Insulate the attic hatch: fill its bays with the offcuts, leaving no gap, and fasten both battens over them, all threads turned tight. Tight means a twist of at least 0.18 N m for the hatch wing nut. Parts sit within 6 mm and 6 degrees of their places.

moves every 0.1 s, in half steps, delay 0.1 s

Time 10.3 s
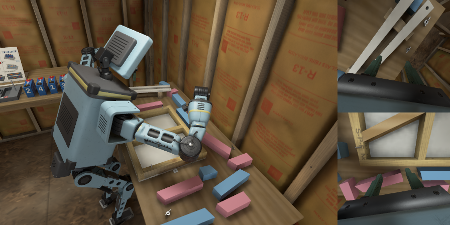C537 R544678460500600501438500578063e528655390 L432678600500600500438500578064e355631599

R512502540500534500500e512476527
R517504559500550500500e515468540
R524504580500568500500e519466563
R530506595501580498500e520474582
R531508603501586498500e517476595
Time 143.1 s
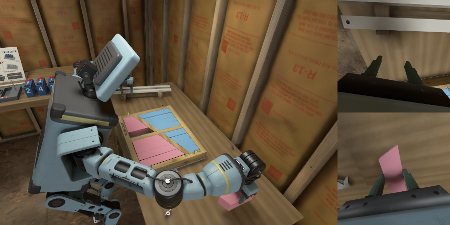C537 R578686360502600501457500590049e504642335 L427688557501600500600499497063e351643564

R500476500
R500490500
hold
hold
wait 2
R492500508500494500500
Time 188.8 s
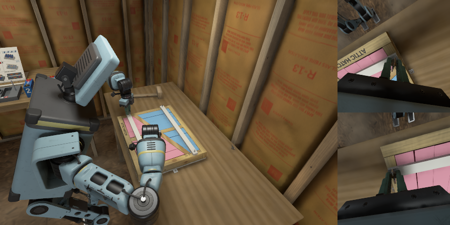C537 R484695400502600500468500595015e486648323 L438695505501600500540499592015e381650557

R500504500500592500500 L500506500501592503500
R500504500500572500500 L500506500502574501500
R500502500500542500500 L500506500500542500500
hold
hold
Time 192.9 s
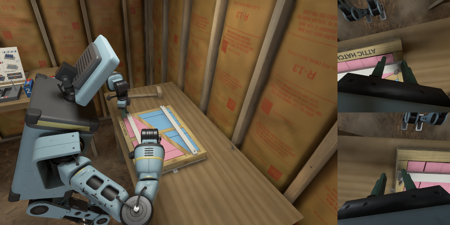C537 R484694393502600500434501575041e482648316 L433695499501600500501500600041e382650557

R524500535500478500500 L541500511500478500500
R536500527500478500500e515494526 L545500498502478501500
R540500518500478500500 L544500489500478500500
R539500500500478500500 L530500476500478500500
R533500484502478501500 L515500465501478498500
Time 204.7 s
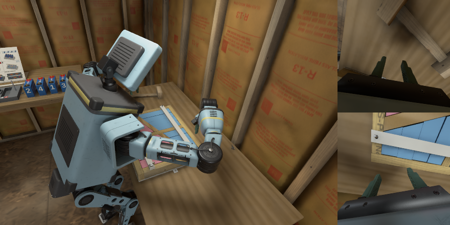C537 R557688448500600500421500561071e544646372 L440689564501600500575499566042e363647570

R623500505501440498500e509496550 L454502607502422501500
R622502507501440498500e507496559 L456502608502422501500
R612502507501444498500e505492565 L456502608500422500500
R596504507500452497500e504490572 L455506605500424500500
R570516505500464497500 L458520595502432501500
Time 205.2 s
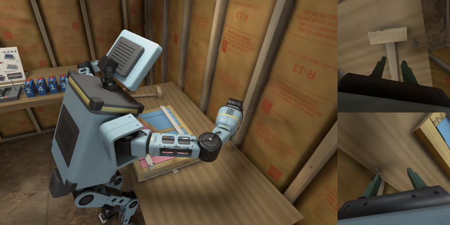C537 R587688450500600501401500515071e546645386 L429689591501600500518500598042e355646567

R546532503500476497500 L465536580502442501500
R524552501500488497500 L478552554500460500500
R509560502 L488560531501478498500
R502552501 L496550515503490500500
R499534502 L499532504
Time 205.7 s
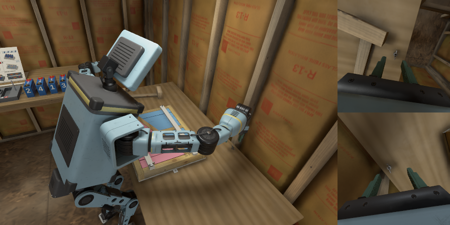C537 R601698451501600501400501491071e546648396 L420700612501600499464501593042e356649568

R499516502 L501514498
L501504498
hold
hold
hold
R502506501500494500496 L499514502500498500500
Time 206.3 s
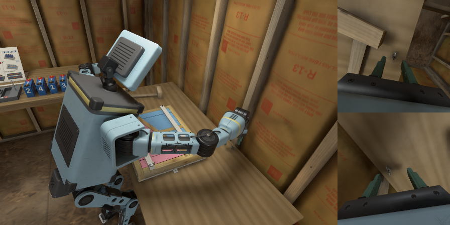C537 R601703451502600501400502491071e546650395 L420704613501600500463500593042e356650567

R503514500500488500500 L499528502500494500500
R501526498500484500500 L497536500
R502532497500482500500 L499534502500496500500e500498500
R502532497500486500500 L499530502e500498500
R501528498 L500522500
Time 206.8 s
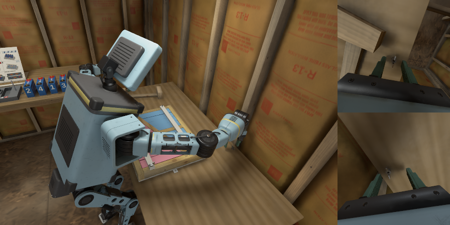C537 R601707451501600501402502480067e545653396 L420711613501600500460500592042e356651568

R502522501
R502516501 L500504500
R500510500
Re500496503
hold
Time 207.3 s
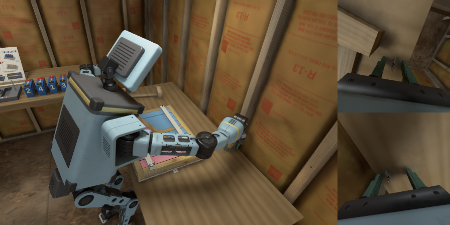C537 R602713451501600501403502477067e545655397 L420714613501600500459500591042e357651568

hold
hold
R500498500500500500460 L500498500500500500466
R500498500500500500460
R500500500500500500460
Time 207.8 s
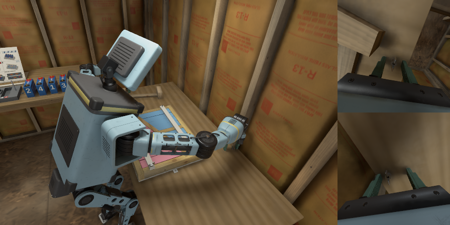C537 R602713451501600501403501477066e545655397 L420714613501600500459500591040e357651568

R500500500500500500460
R500500500500500500471
hold
hold
hold
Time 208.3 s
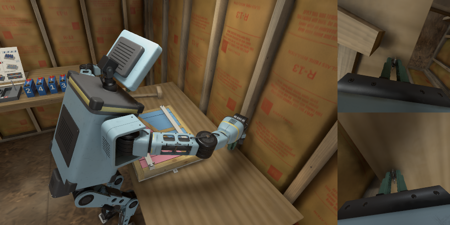C537 R602713451501600501403501477015e545655397 L420714613501600500459500591015e357651568

R500498500 L500498500
R500488500 L500488500
R500472500 L500472500
R500444500 L500446500
R500422500 L500424500
R500412500 L500412500
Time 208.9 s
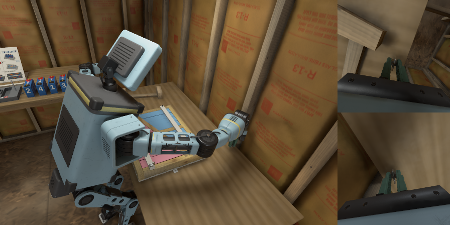C537 R602706451501600501403502477015e545652396 L420708613501600500459500591015e356649568

R498416499 L498416499
R500436500e499464502 L500438500
R500460500 L500462500
R499482502 L502482501
hold
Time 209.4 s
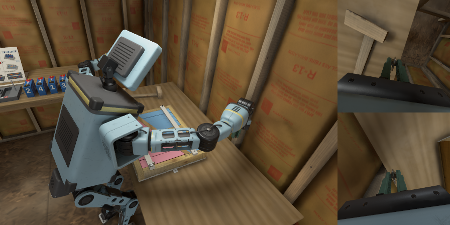C537 R602687450502600501403502477015e546643396 L419689613501600500459500591015e357646568

hold
hold
R495500496 L509502489
R487500494 L521502476
R475500490 L542500454
R464502484 L559498435
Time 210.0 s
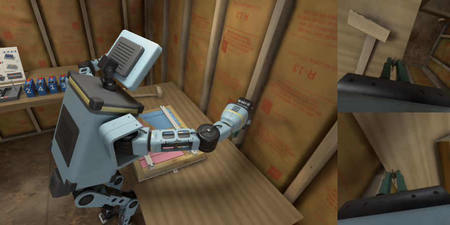C537 R600687450502600500403502477015e546643394 L422689611501600500459500591015e357646568

R451502479 L574500419
R437500476 L585500409
R428498471 L590500405e556502513
R422500469 L588500404e561500513
R421502468500500503500 L588498404e573502511
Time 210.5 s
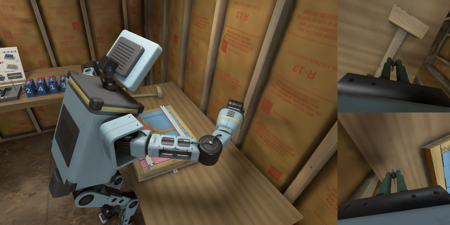C537 R587687445502600501403502477015e545645378 L439689591501600500459500591015e367647571

R421500468 L588500404e582504509
R420498470e483494444 L589500407e586504504
R418500468 L587500406e592504499
R421500468 L587500406e597504493
R421500468 L588500404e604502485
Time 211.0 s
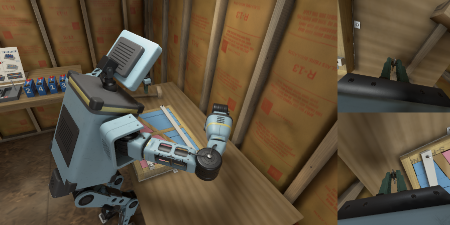C537 R564688435502600501403502477015e541645361 L465688562500600500459500591015e390648572

R425498472 L590498405e604500478
R431502474 L587500406e606500469
R445506479 L578502414e593500466
R458506485 L567502428
R475510490 L546510452
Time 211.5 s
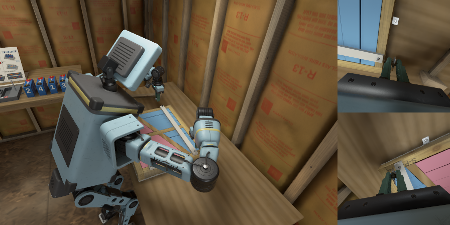C537 R545689427502600501403502477015e536645350 L488688537500600500459500591015e418648565

R490512497 L524516476
R497508500 L509512492
R500502500
hold
hold
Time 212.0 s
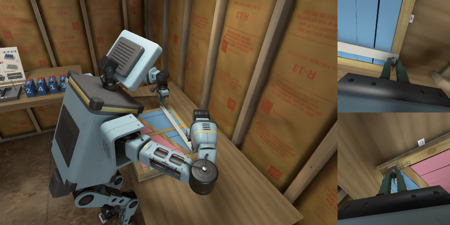C537 R541691426501600501403501477015e535645348 L495691530500600500459500591015e425649562

R500502500 L500504500
R500506500 L500506500
R500510500 L500508500
R500510500 L500510500
R500510500 L500512500
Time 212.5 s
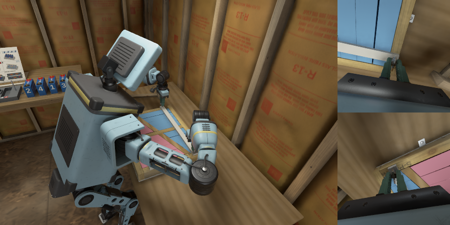C537 R541692426501600501403501477015e535646348 L495692530500600500459500591015e425650562

R500512500 L500512500
R500514500 L500512500
R500512500500504500500 L499512502500504500500
R500506500500528500500 L500508500500528500500
R500504500500558500500 L500506500500558500500
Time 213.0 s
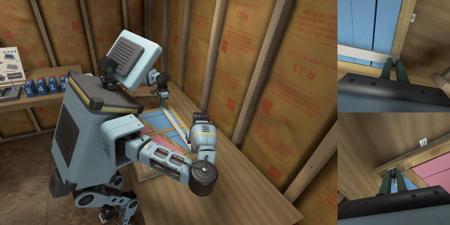C537 R541695426501600501402501478015e535647348 L495695530500600500460500592015e425651562

R500504500500582500500 L500506500500582500500e499496502
R500504500500598500500 L500506500500598500500
R500504500500606500500 L500506500500606500500
R502504501500604500500e500496500 L500506500500606500500
R502504501500592500500 L500506500500592500500
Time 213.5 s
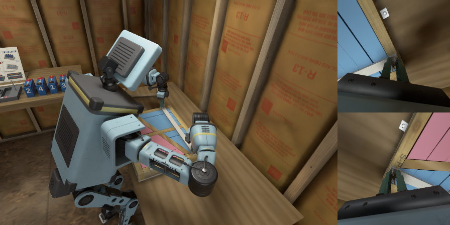C537 R541695426501600501414500552015e535647348 L495695530501600500534500594015e425651562

R502504501500574500500 L500506500500572500500
R501504498500542500500 L498506499500542500500
R501504498500516500500 L500506497500516500500
hold
hold
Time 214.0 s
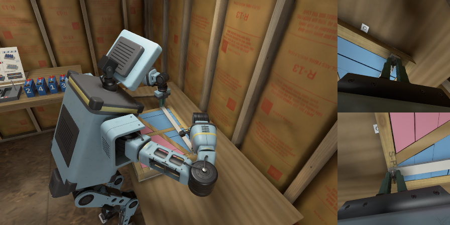C537 R541695426501600501453500588015e534647348 L495695530501600500577500563015e425650562

R502504501500500500527 L498506499500502500527
hold
hold
hold
R503498500500498500500 L502498497500498500500
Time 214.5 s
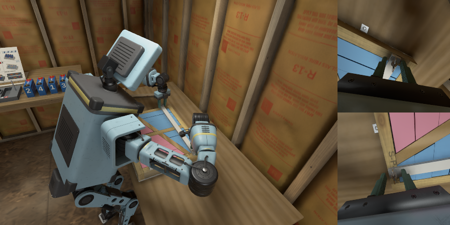C537 R541695426501600501453500588042e534647348 L495696530500600500578500563042e425651562

R520496498500490500500 L505494481500490500500
R539494495500482500500 L505492461500482500500
R544494486500478500500 L497494455500478500500e517494491
R536498477500478500500 L485498460500478500500e504496498
R516500470498478499500 L473500476500478500500e491500505
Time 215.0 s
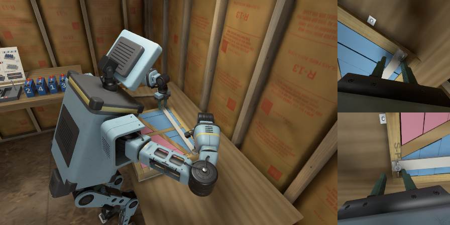C537 R547694425501600501445500584042e534647348 L496695524501600500572500569042e427650560

R499500466498478499500 L466502491499478502500
R486500469500478500500 L466502504499478502500
R479500475500478500500 L472500513500478500500
R471500488500478500500 L482500526500478500500
R468500502500478500500 L494500533499478502500
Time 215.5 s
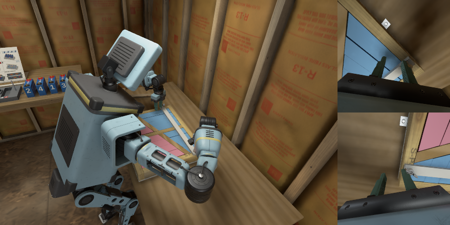C537 R548694417501600501428500569042e530646341 L488695522501600500554500584042e423651563

R471500521500478500500 L511500534499478502500
R478500534499476502500 L528500529500478500500
R493500541499476502500 L537500514501476498500
R512500540500478500500 L541500497500478500500
R524500537500478500500e521498532 L542500485500478500500
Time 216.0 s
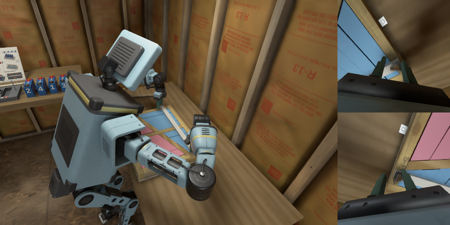C537 R542694421501600500416501554042e533647345 L491695529500600499537501593042e423651563

R532500533500478500500 L540500475501478498500
R538500517500478500500 L523500467501478498500
R538500497500478500500 L506500464500478500500
R527500478501480498500 L488500467500480500500e504496498
R513500467501480498500 L473500476500480500500
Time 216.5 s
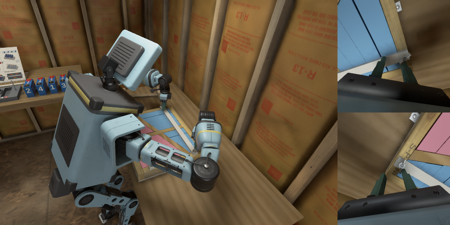C537 R549694429501600500406501535042e537647352 L499695523500600500516500599042e431651558

R501500463500478500500 L466500488500478500500
R492500468500476500500 L466500498497476500500
R477500477500478500500 L472500516499478502500
R467500490500478500500 L482500529500478500500
R464500507500478500500 L499500537500478500500
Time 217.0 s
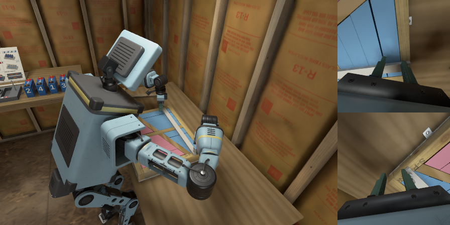C537 R551694421501600501401501515042e532646344 L492695520501600499496501600042e426651561

R467500522499478502500 L513500538500478500500
R477500535499476502500 L528500529500476500500
R493500541500478500500 L538500517500478500500
R505500545500478500500 L543500506500478500500
R515500542500478500500e522496543 L544500496500478500500
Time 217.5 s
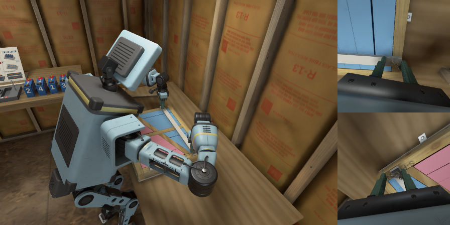C537 R543694425501600500400501494042e535647349 L495695527500600499475501597042e426651561

R525500530500478500500 L535500482501478498500
R536500513500478500500 L520500468501480498500e526494483
R533500493501478498500 L503500464500480500500
R524500476501478498500 L485500468500478500500
R514500466500480500500 L473500476500478500500
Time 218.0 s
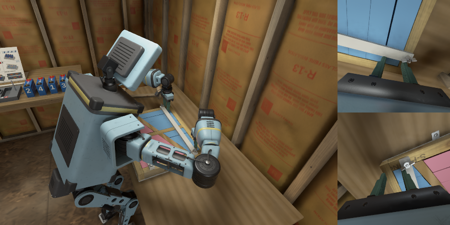C537 R550694432501600500404501471042e538647355 L503695523500600500454500589042e433651556

R507500465500480500500 L467500484500478500500
R491500470500478500500 L468500502500478500500
R475500477500476500500 L472500519500478500500
R464500494500478500500 L486500534499478502500
R460500509500478500500 L498500542499478502500
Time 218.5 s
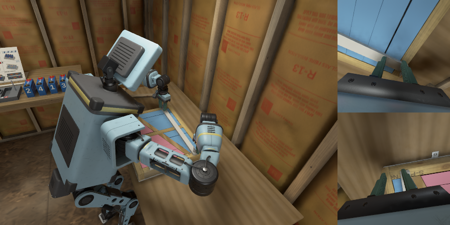C537 R550694424501600501412502452041e534646348 L495695521501600500436500577041e428652560

R464500523500478500500 L512500540500478500500
R472500532499478502500 L524500534500476500500
R482500539499478502500 L536500526500476500500
R495500542500478500500 L540500514500478500500
R514500537500478500500 L538500494501480498500e530490481
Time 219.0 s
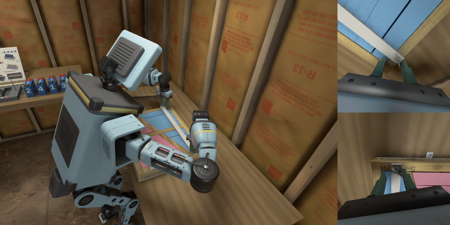C537 R542694429501600500423501436042e537647353 L498695530500600499422501563042e428652560

R527500527502478501500 L532498479501478498500
R532500508502478501500 L515498471500478500500
R531502489500478500500 L498500468500478500500
R529500477501478498500 L485502468500478500500
R522500472501478498500 L479500468498478499500
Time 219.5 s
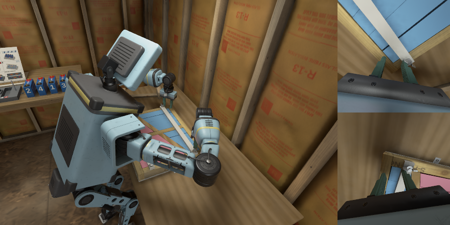C537 R547694435501600500440501420042e539648357 L505694526500600500410500544042e434651556

R503500467500478500500 L470500486500478500500
R485500468500478500500 L465500508500478500500
R469500478500478500500 L472502526500478500500
R459500491498478499500 L482500536500478500500
R456500504498478499500 L494500543499478502500
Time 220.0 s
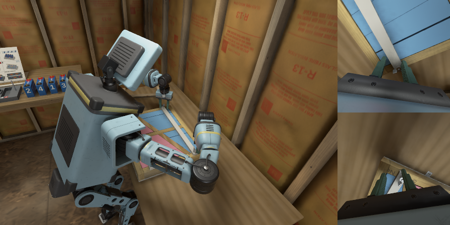C537 R547694428501600501458502409041e536647350 L498695525501600500403501525042e429653559

R461500510499480502500 L501500541499480502500
R483502499499486502500 L494502518500488500500
R506504482 L483504492
R511502483 L487502484
R505500494 Le499492502
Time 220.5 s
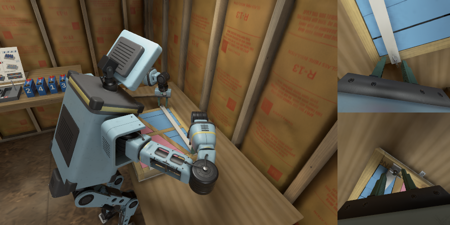C537 R540695427501600500471500404042e535648349 L496695531501600499401501511042e425653561

hold
hold
R500502500500500500467 L500502500500500500467
R500502500502506501500 L498502499500504500500
R500502500500528500500e500492497 L500502500500526500500
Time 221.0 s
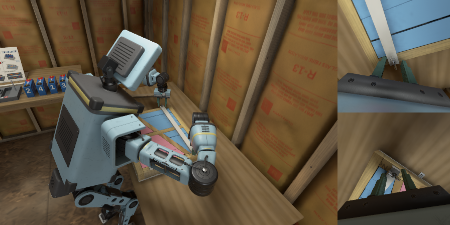C537 R541695426501600500471501404041e535647348 L495695530501600499401501511041e425652562

R500500500500554500500 L500502500500552500500
R500500500500576500500 L499502502500576500500
R500500500500590500500 L499502502500592500500
R500500500500598500494 L499500502500598500494
R500500500500600500500 L499500502500600500500e499492502
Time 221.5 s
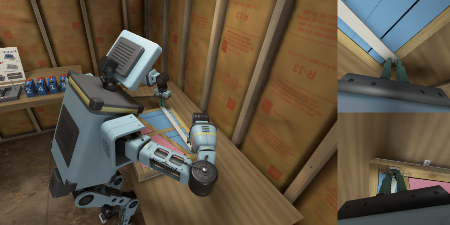C537 R541695426501600501426501433014e535647348 L495695530501600499420501560014e425652562

R500500500500600500500 L500500500500600500500
R500500500500600500500 L500500500500598500500
R500500500500598500500e500494500 L500500500500598500500
R500500500500596500500 L500500500501598498500
R500500500500586500500 L500500500501586498500e499492502
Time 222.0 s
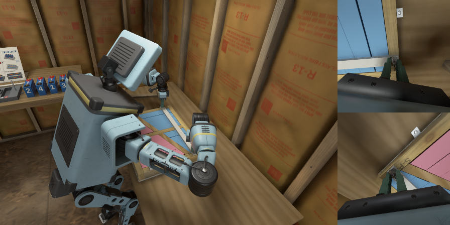C537 R541695426501600501402501519014e534647348 L495695530500600499500501600014e425651562

R500500500500568500500 L500500500500570500500
R500500500500540500500 L500500500500542500500
R500500500500516500500
hold
hold
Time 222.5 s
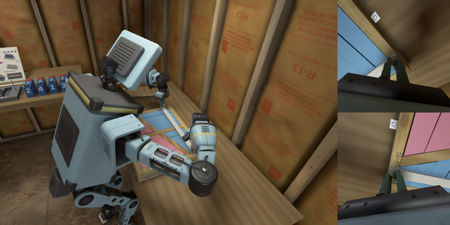C537 R541695426501600501422500563014e535647348 L495695530500600500548500588014e425650562

R500500500500504500528 L498500499500502500528
hold
L500500500
hold
hold
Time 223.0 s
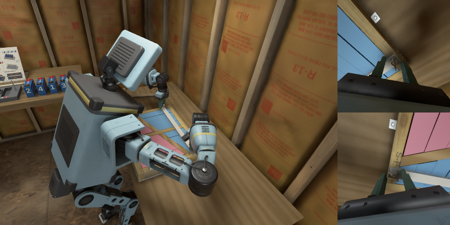C537 R541695426501600501423500564042e534647348 L495695530500600500548500588042e425651562

hold
R500494500 L500494500
R500482500 L500482500
R500462500 L500460500
R500442500 L497436500
R501428496 L487422507e495454503
